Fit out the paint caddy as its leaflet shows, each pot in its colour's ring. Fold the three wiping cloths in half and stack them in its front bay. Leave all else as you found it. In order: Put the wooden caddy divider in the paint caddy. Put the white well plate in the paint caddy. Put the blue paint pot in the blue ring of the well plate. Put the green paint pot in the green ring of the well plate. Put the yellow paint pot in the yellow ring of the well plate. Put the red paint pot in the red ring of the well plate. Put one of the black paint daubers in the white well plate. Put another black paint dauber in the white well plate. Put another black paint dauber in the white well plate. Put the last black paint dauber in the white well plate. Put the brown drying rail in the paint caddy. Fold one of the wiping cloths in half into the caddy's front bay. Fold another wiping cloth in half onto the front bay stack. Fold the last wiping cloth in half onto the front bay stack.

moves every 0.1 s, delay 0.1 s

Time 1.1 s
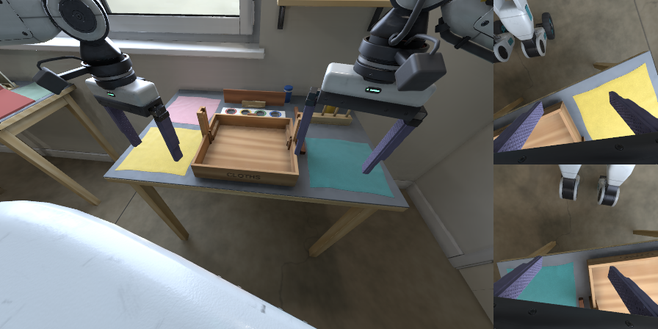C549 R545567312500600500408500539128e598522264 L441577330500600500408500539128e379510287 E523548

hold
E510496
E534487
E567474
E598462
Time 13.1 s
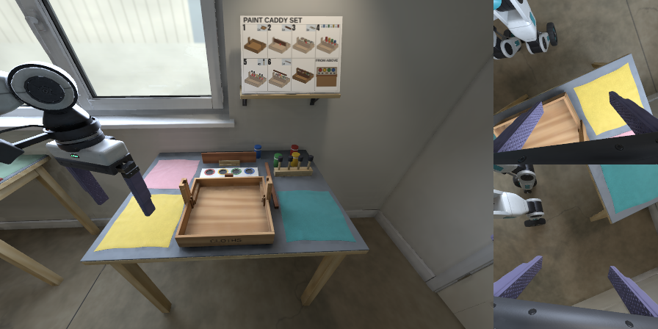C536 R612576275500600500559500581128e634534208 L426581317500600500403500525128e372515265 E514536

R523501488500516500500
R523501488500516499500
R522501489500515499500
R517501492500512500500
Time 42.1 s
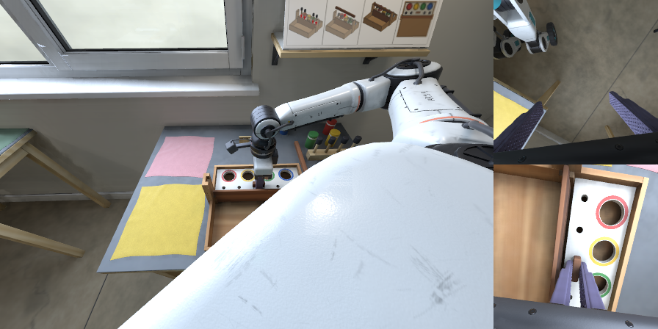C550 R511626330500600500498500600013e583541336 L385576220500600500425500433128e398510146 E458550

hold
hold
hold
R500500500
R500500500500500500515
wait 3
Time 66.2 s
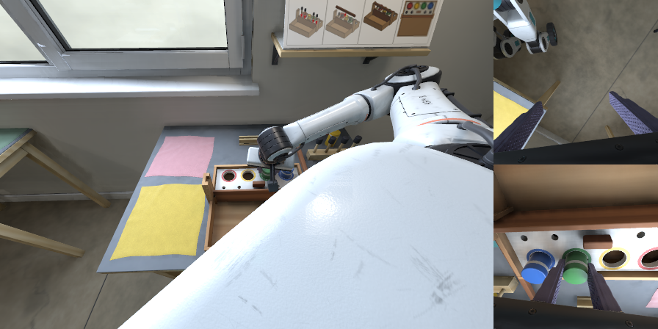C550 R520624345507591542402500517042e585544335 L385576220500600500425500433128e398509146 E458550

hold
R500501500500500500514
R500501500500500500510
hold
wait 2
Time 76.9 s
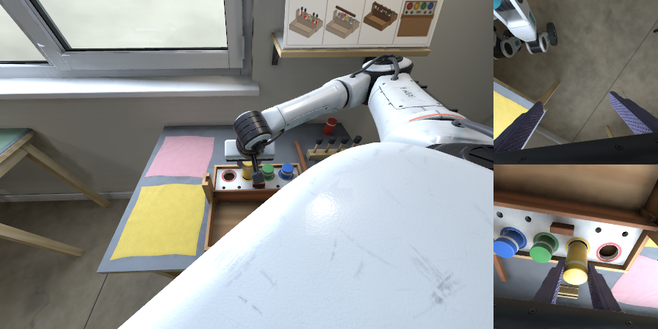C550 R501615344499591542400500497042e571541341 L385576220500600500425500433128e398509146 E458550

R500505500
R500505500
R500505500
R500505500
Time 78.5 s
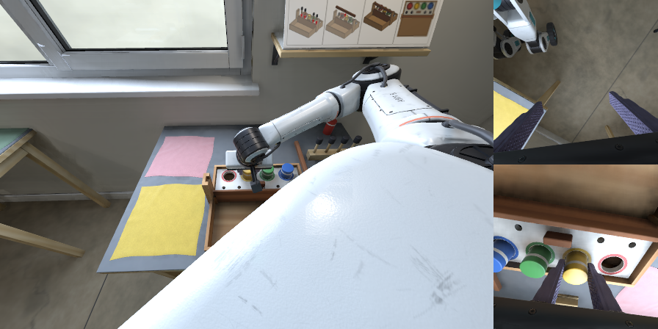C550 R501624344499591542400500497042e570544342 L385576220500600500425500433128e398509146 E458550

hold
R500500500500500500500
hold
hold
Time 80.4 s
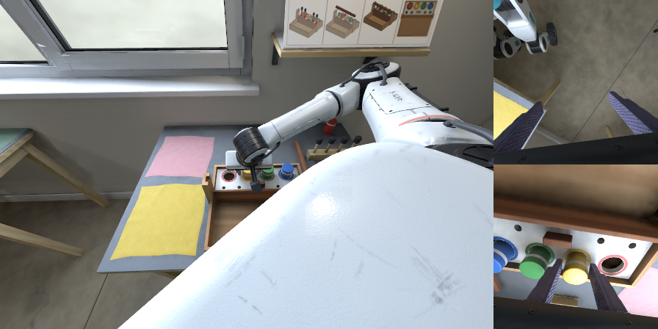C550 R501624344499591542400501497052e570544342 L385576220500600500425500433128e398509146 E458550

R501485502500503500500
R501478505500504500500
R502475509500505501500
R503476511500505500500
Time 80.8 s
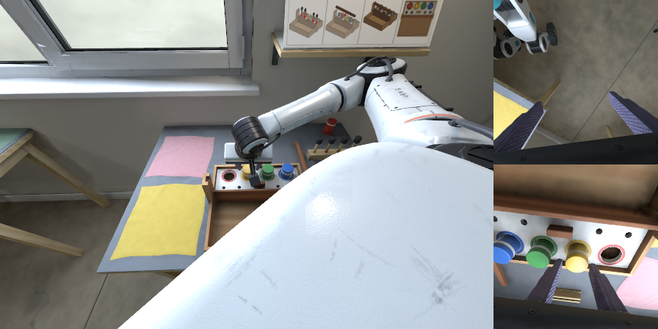C550 R502615346501591542400500503052e571541341 L385576220500600500425500433128e398509146 E458550

R502480510500505500500
R501489506500503500500
hold
hold
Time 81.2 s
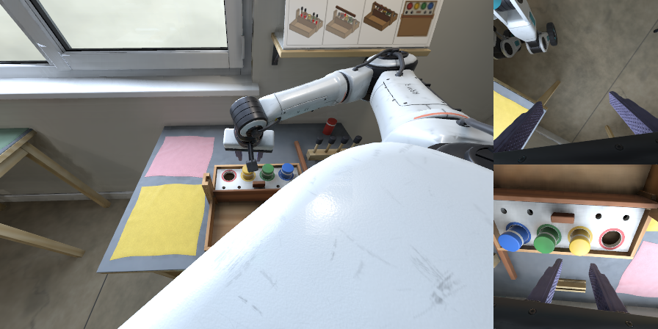C550 R502610349503591542400500507052e572539341 L385576220500600500425500433128e398509146 E458550

R501500502500500500515
R509500510501502500500
R518499519501504500500
R525500525501506499500
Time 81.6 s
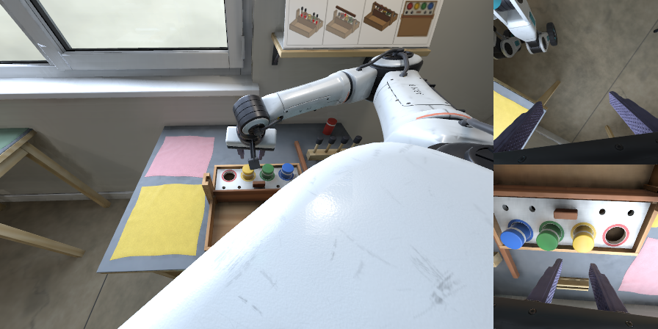C550 R507610353504591542401500510052e577538340 L385576220500600500425500433128e398509146 E458550

R530500530501507499500
R532500532501507500500
R532499532501507500500
R533500532502506500500
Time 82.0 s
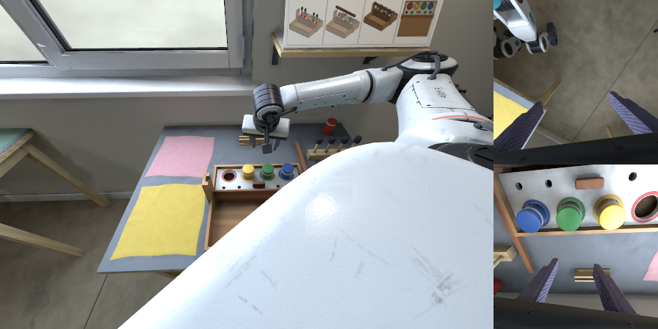C550 R520610367509590542402500521067e588538334 L385576220500600500425500433128e398509146 E458550

R533501532502506500500
R534501531501507500500
R534502529501507499500
R536504527501506499500
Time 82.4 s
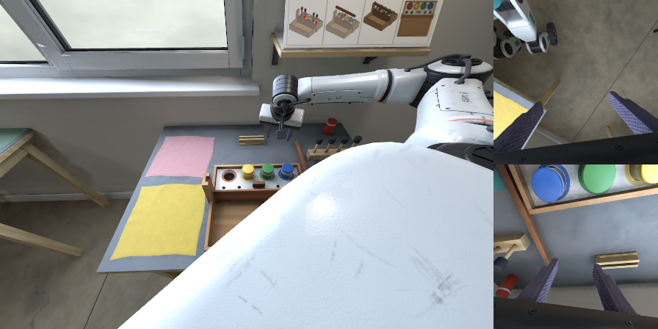C550 R536611381514589543405500531067e596538328 L385576220500600500425500433128e398509146 E458550

R537506525501505500500
R538508523500505500500
R539508522500505500500
R539508521501505500500
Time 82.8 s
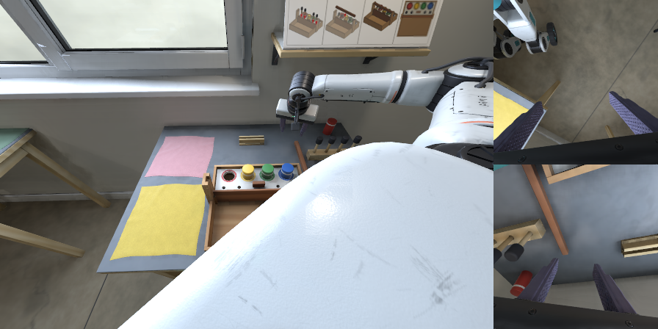C550 R553614392517589541407500538067e602537323 L385576220500600500425500433128e398509146 E458550

R540509520501505500500
R540509518500504500500
R541509516500503500500
R542509514
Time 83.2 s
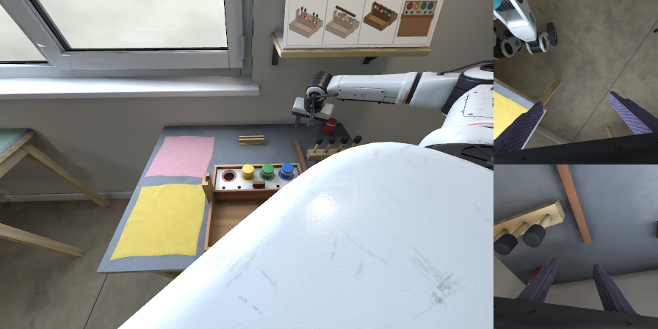C550 R571618400520589540410500544067e606537319 L385576220500600500425500433128e398509146 E458550

R542509511e509501489
R542508510e509502489 Le500502500
R541508510e507500492
R536507512e503499498
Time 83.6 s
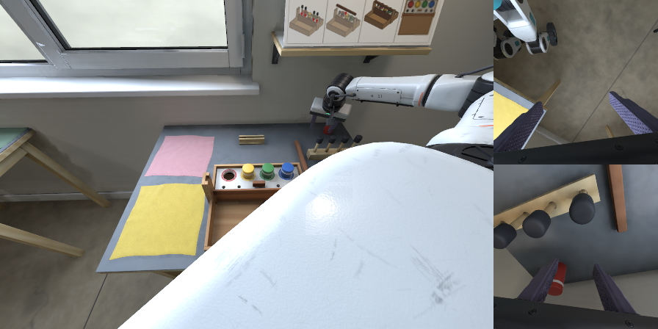C550 R590621405520589541410500544067e609536315 L385575220500600500425500433128e398509146 E458550

R531508514e498500502
R523506517e494501507
R516505518e491502510
R511504517
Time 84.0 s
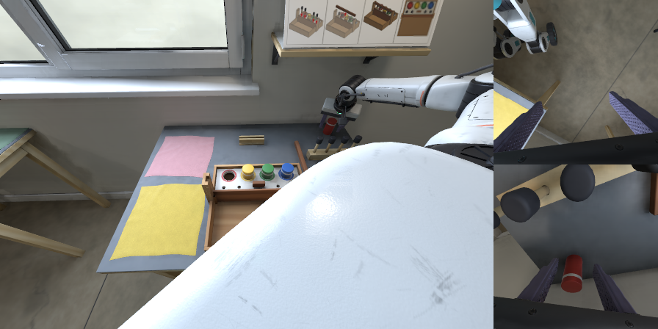C550 R601625412520589540410500544067e607537317 L385576220500600500425500433128e398509146 E458550

R508503516
R506503514
R505503511
R505502509
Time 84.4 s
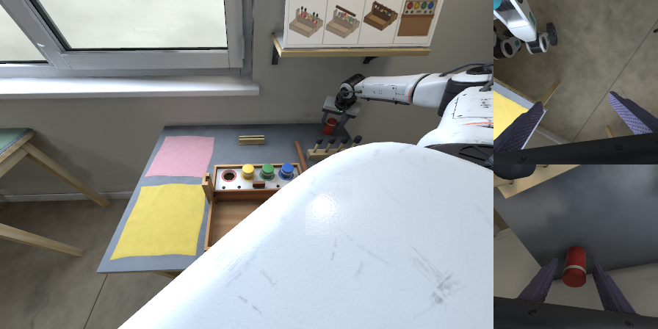C550 R604626418520589540410500544067e603538322 L385576220500600500425500433128e398509146 E458550

R504501508
R502500505
hold
hold
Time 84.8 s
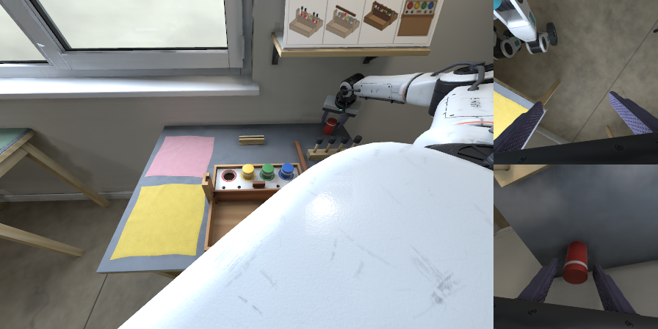C550 R605626420520589541410500544067e601539323 L385576220500600500425500433128e398509146 E458550

hold
R500500500500500500494
hold
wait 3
R500500500500500500494
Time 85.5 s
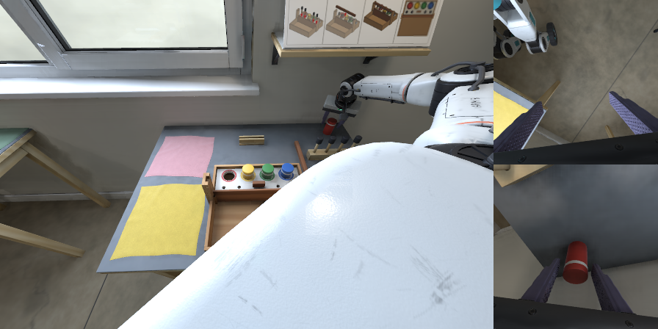C550 R605626420520589541410500544061e602539323 L385576220500600500425500433128e398509146 E458550

hold
R500500500500500500494
hold
R500500500500500500494
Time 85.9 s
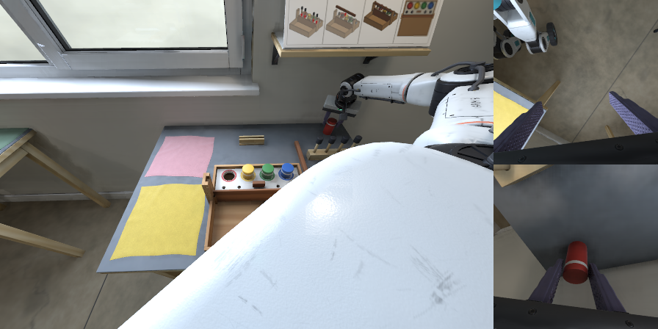C550 R605626420520589541410500544049e602539323 L385576220500600500425500433128e398509146 E458550

hold
R500500500500500500494
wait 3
R500500500500500500494
hold
hold
R498493498
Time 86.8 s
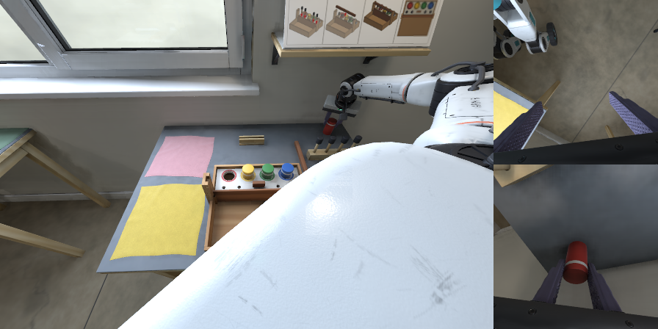C550 R605626420520589541410500544042e602539323 L385576220500600500425500433128e398509146 E458550

R494487495
R485487490500499500500
R476490486500497500500
R467492483500496500500
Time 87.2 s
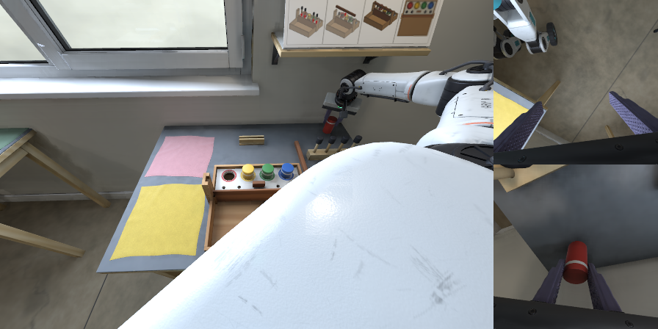C550 R600622417520589541410500543042e605537320 L385576220500600500425500433128e398509146 E458550

R462493481500495500500
R459493480500494500500
R459493479500494500500
R459494479499495501500
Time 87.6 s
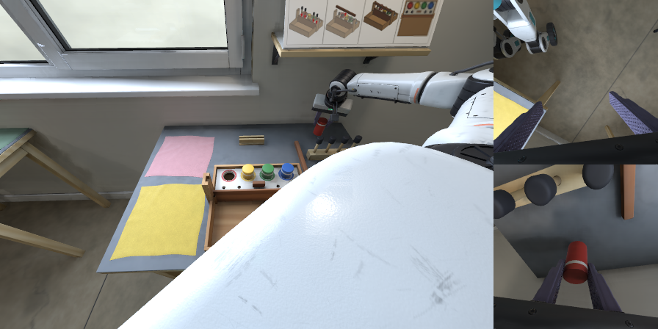C550 R583618408517589543406500535042e608536317 L385576220500600500425500433128e398509146 E458550

R459494479499495501500
R459494480499493500500
R458495481500493500500
R458495481500493500500
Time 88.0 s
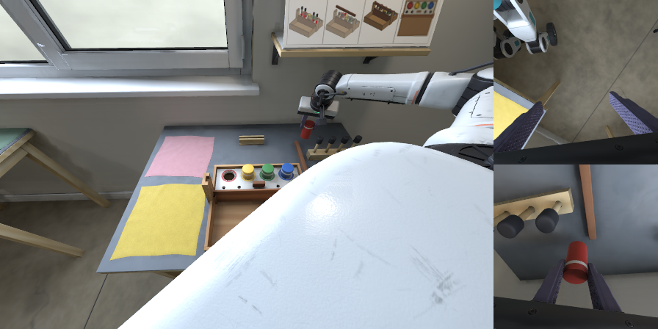C550 R565616399512589544404500526042e607536318 L385576220500600500425500433128e398509146 E458550

R458495481500493500500
R457495482499492501500
R457495482499492500500
R457495482500492500500
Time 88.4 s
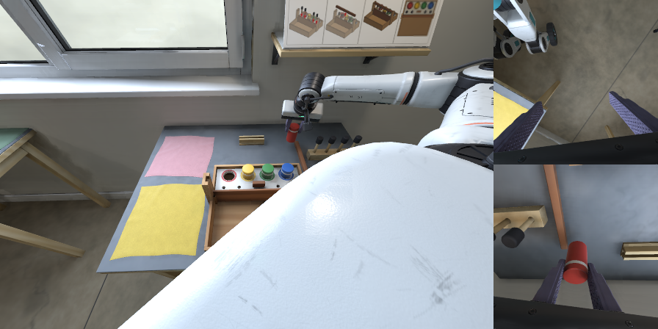C550 R546613391507589545401500515042e602537323 L385576220500600500425500433128e398509146 E458550

R457495482500493500500e484499515 Le500500500
R458495481500493500500
R458493482500492500500
R458496481499492500500
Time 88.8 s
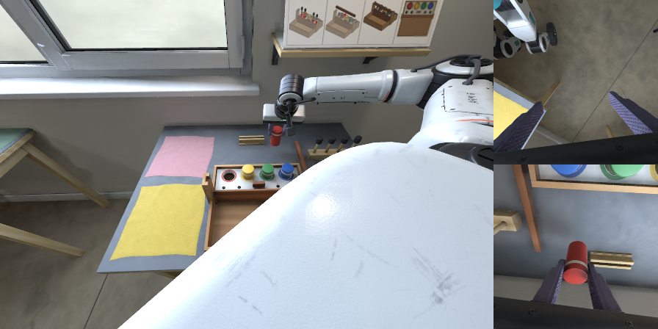C550 R526611383502589546400501504042e594537330 L385576220500600500425500433128e398510146 E458550

R457495481500492501500
R457496481500492501500
R457495481500492500500
R458495480500492500500e469498515
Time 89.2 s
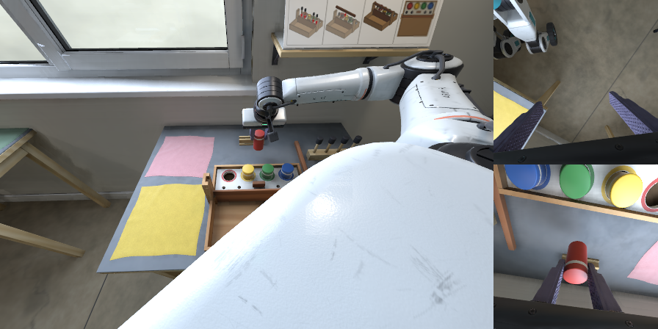C550 R507609375496589546400500491042e582538337 L385576220500600500425500433128e398510146 E458550

R460495478500493501500e469496513
R464496473499493501500
R469497468499493500500
R478499466500494500500
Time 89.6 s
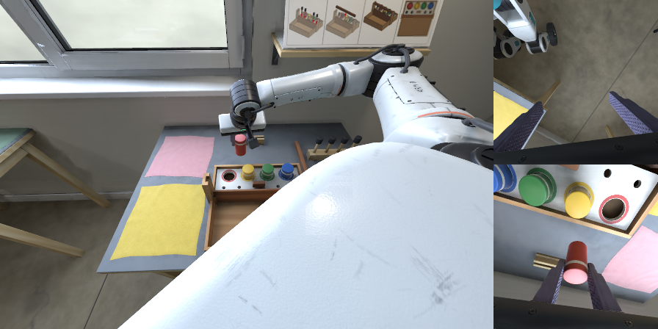C550 R490607364491589544402500480042e569537342 L385576220500600500425500433128e398509146 E458550

R486500467500495500500
R491500470500496500500
R493500474500497500500
R495503480500498500500
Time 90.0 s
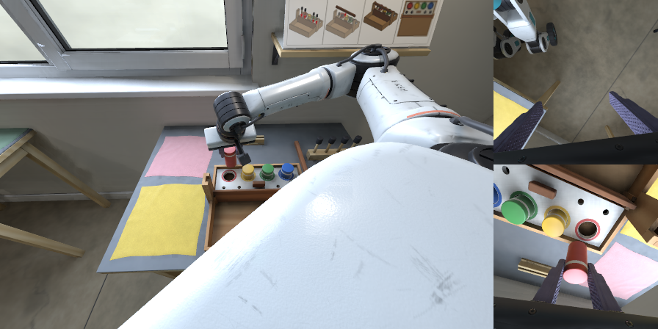C550 R484607350488589544404500473042e562538344 L385576220500600500425500433128e398509146 E458550

R496506485500498500500
R498509491
R500511497
R500511500
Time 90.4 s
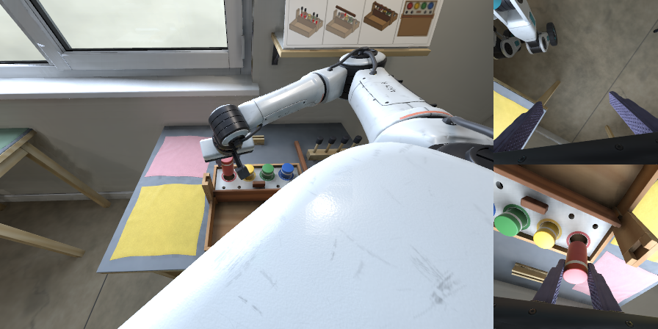C550 R483611344487589544404500471042e559540344 L385576220500600500425500433128e398509146 E458550

R500509500
R500505500
hold
hold
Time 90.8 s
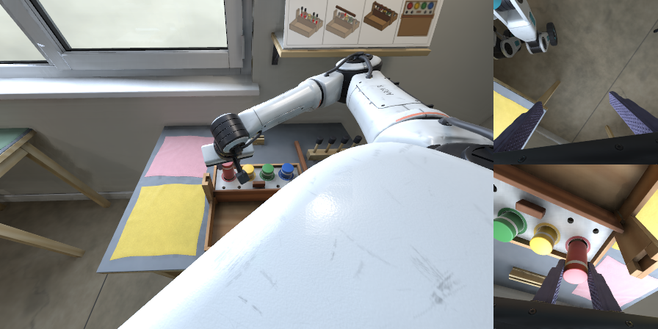C550 R483614344487589544404500471042e559541344 L385576220500600500425500433128e398510146 E458550

hold
R500501500499500500500
R500503500
R500505500
R500505499
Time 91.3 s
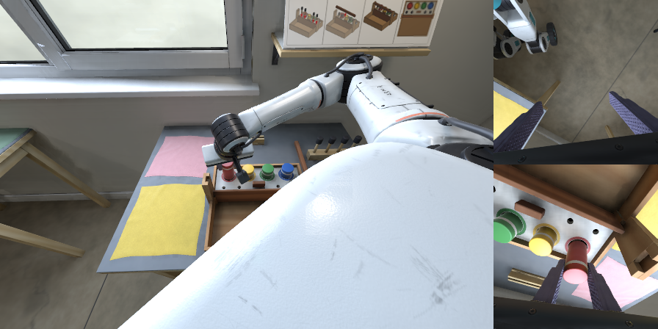C550 R483615344487589543404500471042e559541344 L385576220500600500425500433128e398510146 E458550

R500505499
R500506500
R500506500
R500505500
